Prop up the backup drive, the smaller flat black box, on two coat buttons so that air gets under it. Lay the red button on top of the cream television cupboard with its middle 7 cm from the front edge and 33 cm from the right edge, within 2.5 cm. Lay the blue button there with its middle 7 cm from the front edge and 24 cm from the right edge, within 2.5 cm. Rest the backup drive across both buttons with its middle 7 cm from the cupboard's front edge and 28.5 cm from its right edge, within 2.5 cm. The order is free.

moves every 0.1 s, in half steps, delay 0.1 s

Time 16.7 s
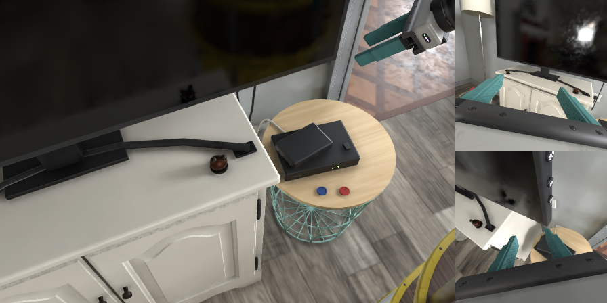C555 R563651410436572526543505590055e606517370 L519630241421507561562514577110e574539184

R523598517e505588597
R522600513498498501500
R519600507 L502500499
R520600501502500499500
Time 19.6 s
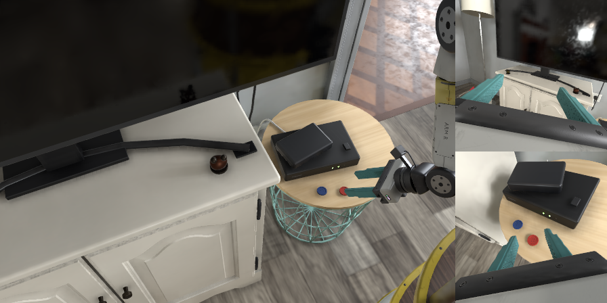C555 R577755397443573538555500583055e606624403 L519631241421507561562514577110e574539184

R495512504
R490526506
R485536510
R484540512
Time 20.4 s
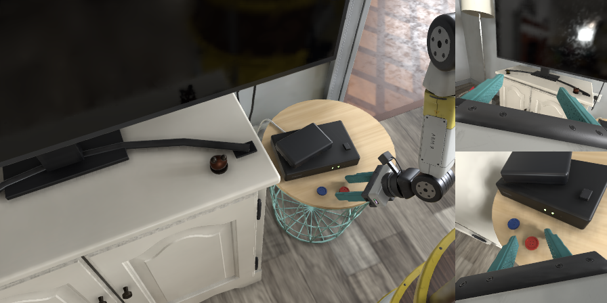C555 R572766400443573538555500583055e604633399 L519631241421507561562514577110e574539184

hold
R501498502500500500468
hold
hold
hold
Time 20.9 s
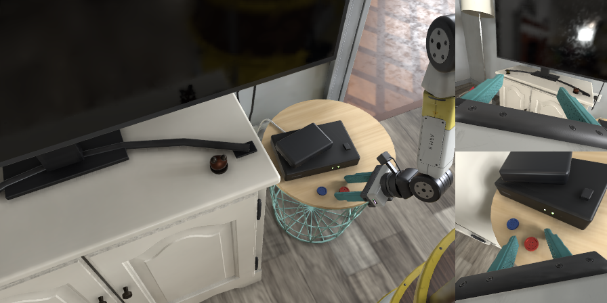C555 R572766400443573538555500583052e604633399 L519631241421507561562514577110e574539184

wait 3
R502500499500500500492
hold
hold
R502476499
R500450497
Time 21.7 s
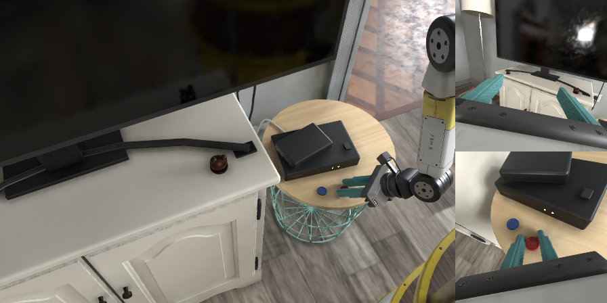C555 R572766400443573538555500583028e604631400 L519631241421507561562514577110e574539184

R493424498500498500500
R483408496500494500500
R472400492498490501500
R464400489498488501500e478406514
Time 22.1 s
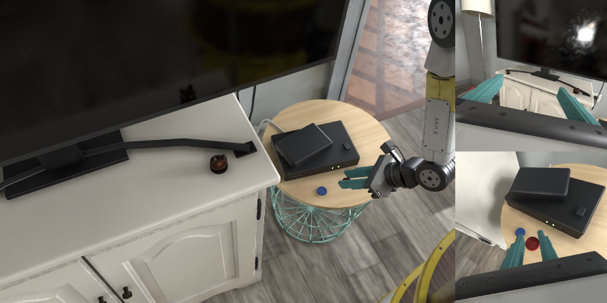C555 R571751399443573537554500584028e601619404 L519631241421507561562514577110e574539184

R457402487500488503500e475408508
R451404484500486503500e469408501
R450408482498484501500e466406495
R447408482498486501500e467406489
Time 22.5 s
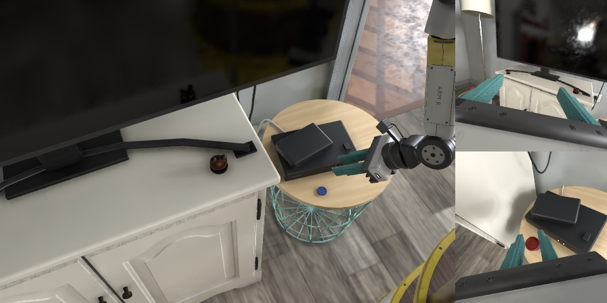C555 R561730397439573531546500589028e595598406 L519631241421507561562514577110e574539184

R445408482500486503500e470406484
R443410481500484503500e470406478
R443414481501484502500e471406473
R442414479500486500500e474406467
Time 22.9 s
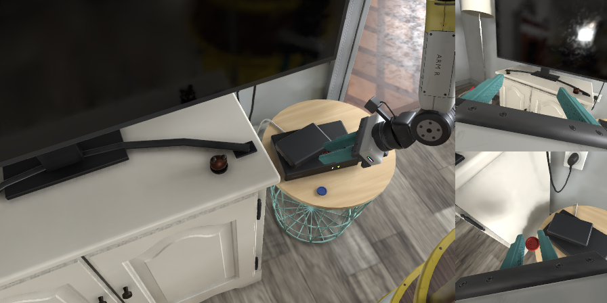C555 R549710393436573524536501593028e588576402 L519631241421507561562514577110e574539184

R438416477498486501500
R436418476500484503500
R432422474500484503500
R428426472498486501500
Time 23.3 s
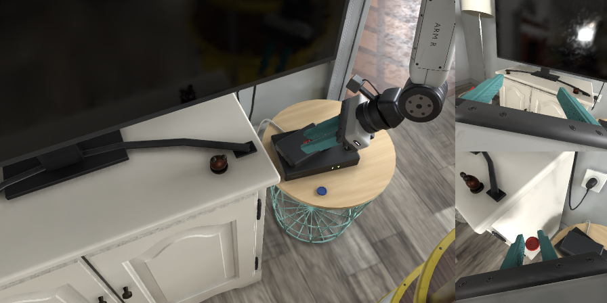C555 R533689387432572515523501597028e582552391 L519631241421507561562514577110e574539184

R423432469498486501500e483436454
R420440469500486503500e484448458
R416448467500486503500e479462460
R410456464498486501500e473472463
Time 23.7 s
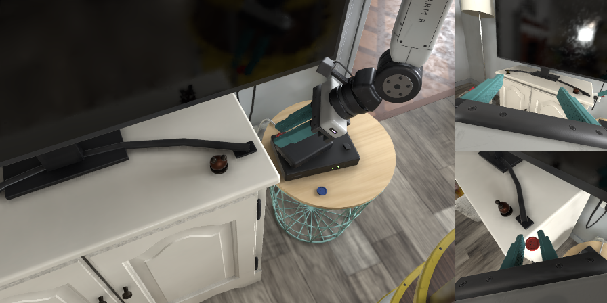C555 R515675380431572507513502599028e578539381 L519631241421507561562514577110e574539184

R409464463500486500500e470482468
R406470463501486502500e467492471
R405478461501488502500e461502476
R405486461500488500500e457512479
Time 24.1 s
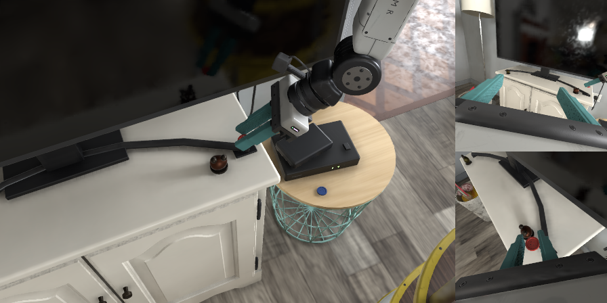C555 R497669373430571501503502600028e573537376 L519631241421507561562514577110e574539184

R406496460500488500500e452522481
R405504461500488500500
R405510461500490500500
R406514460500492500500e435536469
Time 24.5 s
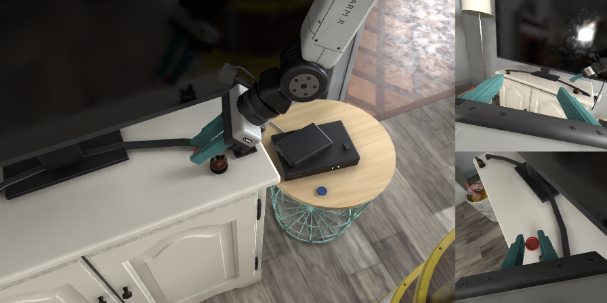C555 R473668364431572493493503600028e560543371 L519631241421507561562514577110e574539184

R409518460503492500500
R409524463503492500500
R410530464503494500500
R414536466503494500500
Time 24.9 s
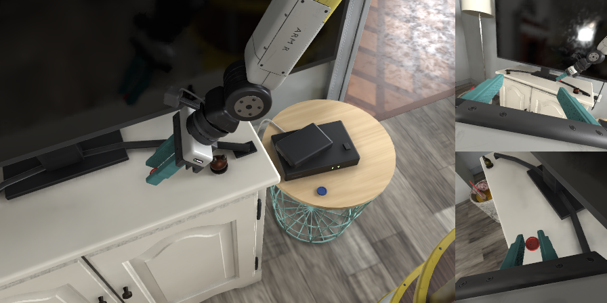C555 R454673356432572490487502599028e550550366 L519631240421507561562514577110e574539184

R430542471503496500500
R445546479502498499500
R468542488
R489532496
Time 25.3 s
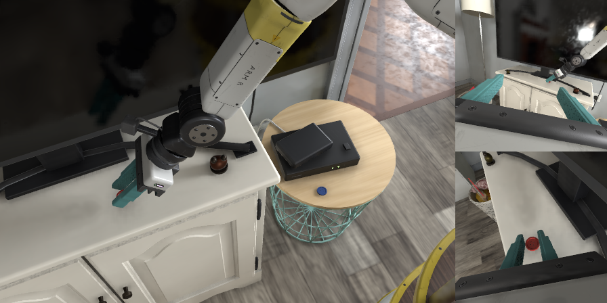C555 R436684349433573488484501599028e538567361 L519631241421507561562514577110e574539184

R498516501501500502500
hold
hold
R504500499500500500523
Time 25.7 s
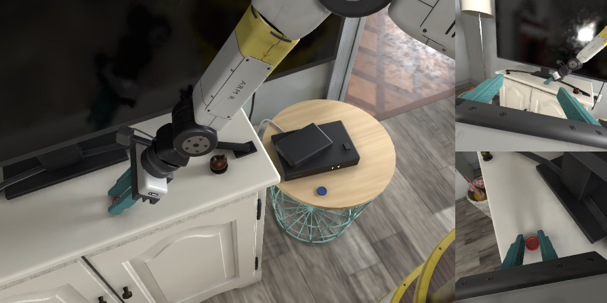C555 R435687349432573489484500599028e537569361 L519631240421507561562514577110e574539184

hold
hold
hold
hold
R501500504
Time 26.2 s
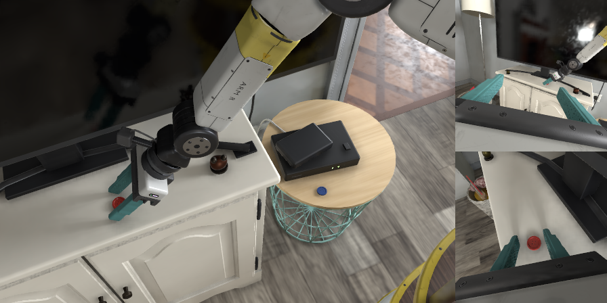C555 R436687348433573488483500599050e537568360 L519631240421507561562514577110e574539184

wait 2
R509478508
R523456511
R549444516500502503500
R572446525500504503500
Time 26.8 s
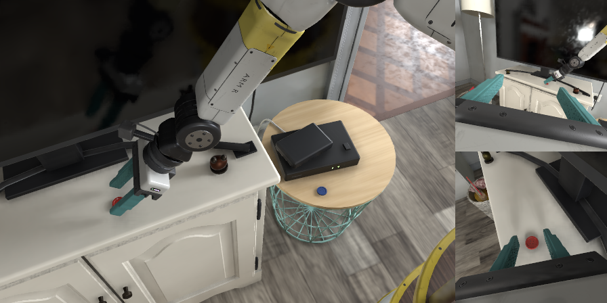C555 R438683350433573489484500599051e539564361 L519631241422507562562514577110e574539184

R587452533498506501500
R593460536497506503500
R597468540500506503500
R596474541500508503500
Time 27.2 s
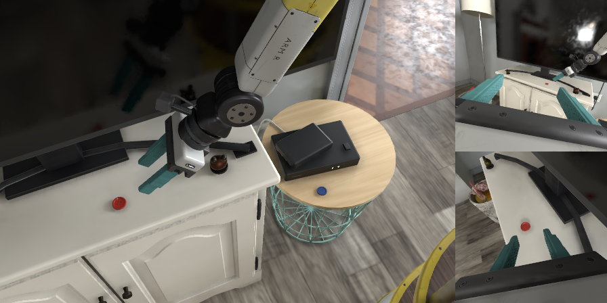C555 R458672358430571492489501599051e552545364 L519631240421507561562514577110e574539184

R598480539498508501500e548464522
R599484541498510501500e551470525
R599490541500510500500e545474521
R600498538500510500500
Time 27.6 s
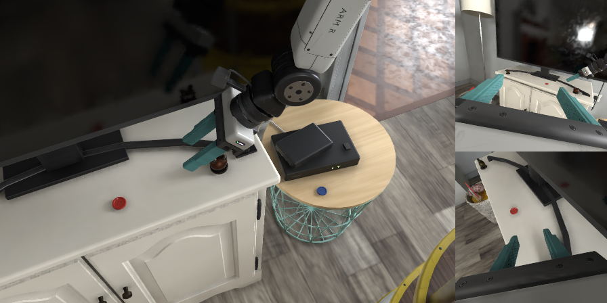C555 R480668367429570497496501600051e563537369 L519631241421507562562514577110e574539184

R601508539500510500500
R600514538500510500500
R598522536500510500500e532510533
R598528536500512500500e531518539
